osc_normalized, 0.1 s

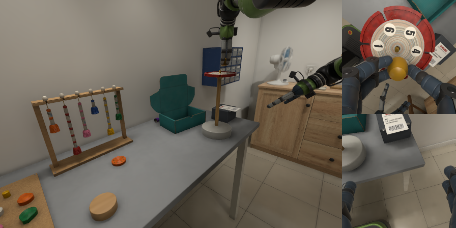R 330 -441 168, 70 -13 -70, -19 -98 0, 126, tips 0 -75 146, 12 74 147, -12 74 147. L 538 -283 363, 0 0 -100, 56 -83 0, 20, tips 0 19 145, 12 -18 146, -12 -18 146. Base. Camera 171 430 396, 67 -66 -35, -71 -70 -4

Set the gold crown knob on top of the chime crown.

[0.000, 0.000, 0.000, 0.000, 0.000, 0.000, -1.00, 0.000, 0.000, 0.000, 0.000, 0.000, 0.000, 0.000, 0.000, 0.000, 0.027, 0.028, -0.019, 0.001, 0.001, 0.021, 0.91, 0.000, 0.000, 0.000, 0.000, 0.000, 0.000, 0.000, 0.000, 0.000, 0.000, 0.000, 0.000]
